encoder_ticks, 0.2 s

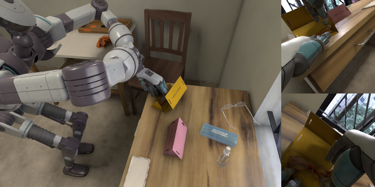R joints 141 14 -118 109 57 -95 126, 738 17 824, 16 -19 -97, 85 -47 23, 48, tips 21 24 153, 30 92 155, 6 92 155. L joints 120 65 -114 117 65 -11 23, 656 159 706, 7 -33 -94, -71 65 -29, 35, tips 73 -128 91, 37 -178 119, 6 -189 126. Torso joints 297. Base. Camera 766 -667 1548, -12 69 -71, 99 8 -10
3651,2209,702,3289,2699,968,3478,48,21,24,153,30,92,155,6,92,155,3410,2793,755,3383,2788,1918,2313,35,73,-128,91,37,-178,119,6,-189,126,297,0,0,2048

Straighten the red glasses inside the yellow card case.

3648,2207,690,3282,2692,982,3482,48,21,24,152,30,92,155,6,93,155,3441,2770,723,3372,2843,1880,2294,20,72,-128,91,37,-177,119,2,-171,143,296,0,0,2048
